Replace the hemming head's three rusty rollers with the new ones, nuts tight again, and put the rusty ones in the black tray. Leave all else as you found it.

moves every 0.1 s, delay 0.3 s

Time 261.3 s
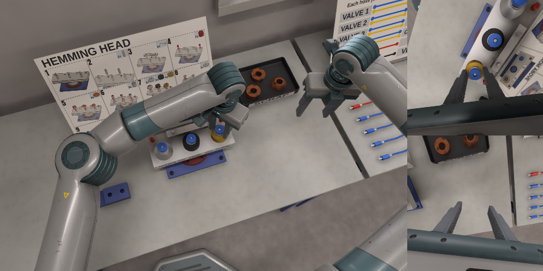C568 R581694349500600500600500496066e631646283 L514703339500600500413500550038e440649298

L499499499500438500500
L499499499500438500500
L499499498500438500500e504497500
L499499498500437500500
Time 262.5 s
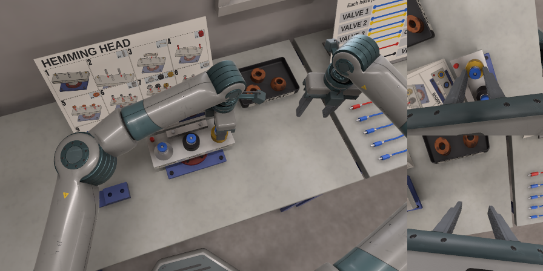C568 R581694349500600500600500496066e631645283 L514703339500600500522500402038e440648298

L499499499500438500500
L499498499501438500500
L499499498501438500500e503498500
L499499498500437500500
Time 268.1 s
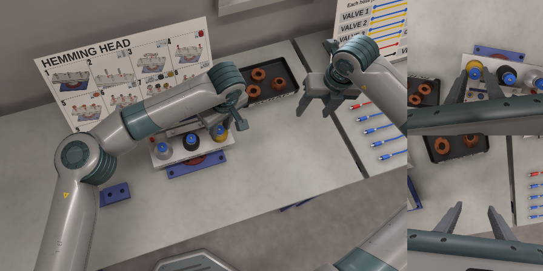C568 R581694349500600500600500496066e631646283 L514703339500600500432500427038e440648298

L499499498500438501500
L499499499500438500500
L499499499500438500500
L499499499500437500500e502499499
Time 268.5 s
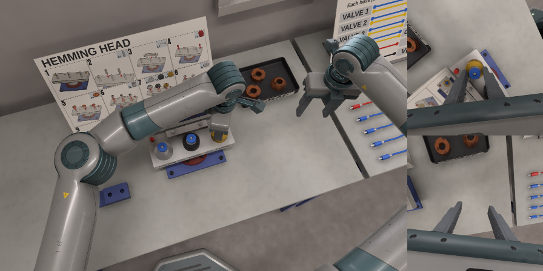C568 R581694349500600500600500496066e631645283 L514703339500600500492500400038e440648298

L499499498500437500500
L499498498501438500500
L499498498500438500500e502496499
L499499499500438500500
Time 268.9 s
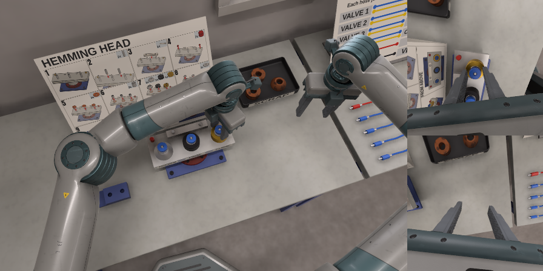C568 R581694349500600500600500496066e631645283 L514703339500600500564500424038e440648297

L499499499500438500500
L500499499500438500500
L500499498500438500500
L500499498500437500500e503497499
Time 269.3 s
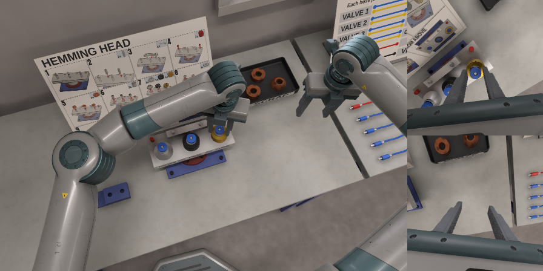C568 R581694349500600500600500496066e631645283 L514703339500600500599500490038e440646297

L499499498501437500500
L499498499501440500500
L498498499500454500500
L499499499500474499484
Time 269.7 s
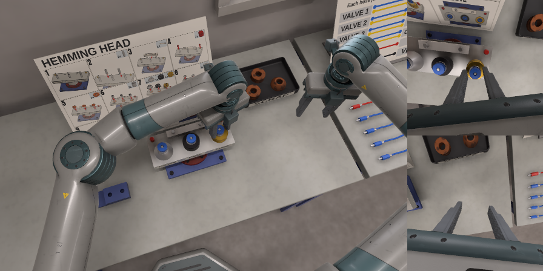C568 R581694349500600500600500496066e631645283 L514703339500600500572500570038e440645297

L499499498500508500500
L499499498500538500500e504502500
L499499498500557500500
L499499498500564500500
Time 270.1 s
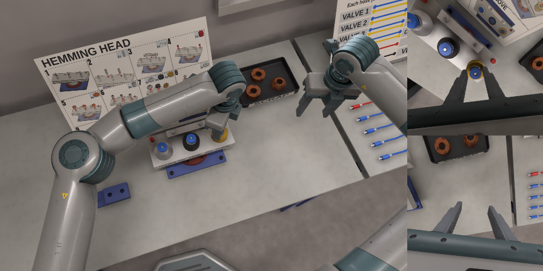C568 R581694349500600500600500496066e631645283 L514703339500600500539500592027e440645297

L499499498500565500494e504502500
L499499498500566500500
L499499498500566500500
L499499498500565500500
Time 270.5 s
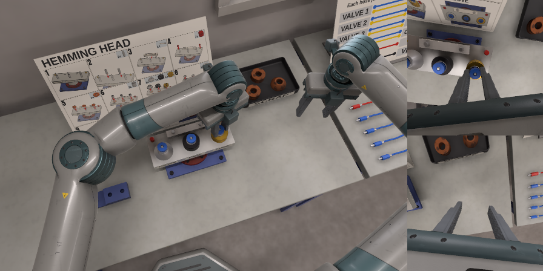C568 R581694349500600500600500496066e631645283 L514703339500600500588500548026e440645297

L499499498500565500500e503503500
L499499498500565500500
L499499498500566500500
L499499498500566500500
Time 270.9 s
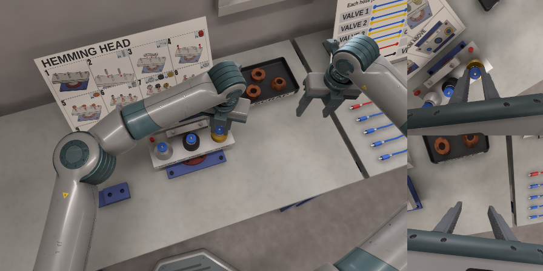C568 R581694349500600500600500496066e631645283 L514703339500600500595500470026e440646297

L499499498500565500500e504501500
L499499498500565500500
L499499498500565500500
L499499498500566500500
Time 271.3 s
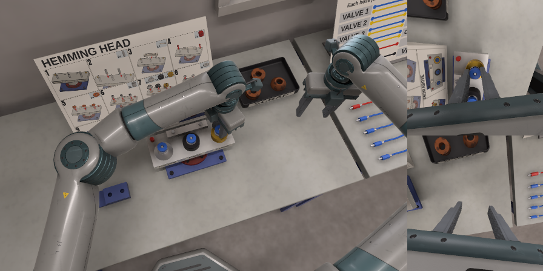C568 R581694349500600500600500496066e631645283 L514703339500600500543500410026e440647298

L499499498500566500500
L499499498500565500500e504501500
L499499498500565500500
L499499498500565500500
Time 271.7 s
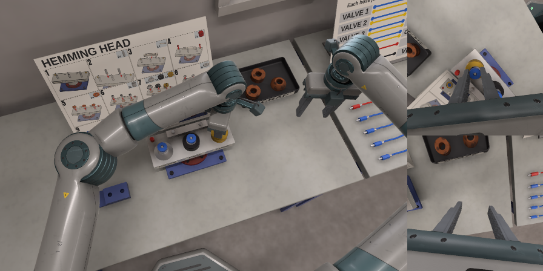C568 R581694349500600500600500496066e631645283 L514703339500600500465500406026e440648298

L499499498500565500500
L499499498500565500500e504502500
L499499498500566500500
L499499498500566500500
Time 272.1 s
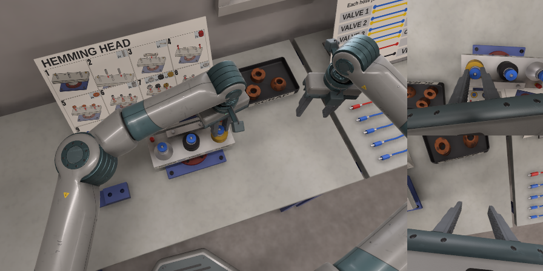C568 R581694349500600500600500496066e631645283 L514703339500600500408500461026e440649298

L499499498500566500500e505501500
L499499498500561500500
L499499498500543500500
hold
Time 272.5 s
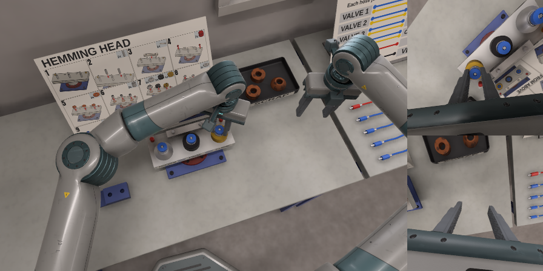C568 R581694349500600500600500496066e631645283 L514703339500600500408500540026e440649298

hold
hold
hold
L499499498500492500515
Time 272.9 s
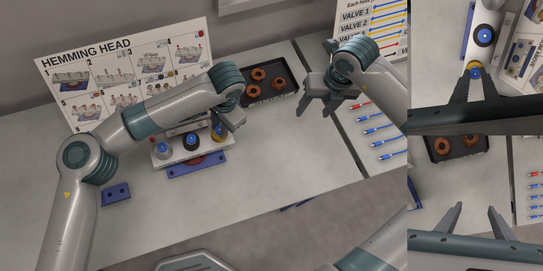C568 R581694349500600500600500496066e631645283 L514703339500600500437500577026e440649298

L499499498500482500512
L499499498500466500500e504498500
L499499499500451500500
L499499499501442500500
